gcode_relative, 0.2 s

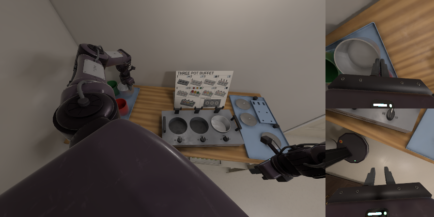R 437 -189 217, 0 0 -100, 92 -39 0, 26. L 353 706 121, 0 -1 -100, 15 -99 1, 3. Base. Head 47 55. Camera 106 55 761, 39 41 -82, 73 -69 0

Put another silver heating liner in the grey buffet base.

T2 G91 G1 X1.7 Y-4.7 Z1.4 A0.0 B0.0 C0.0 S0.0
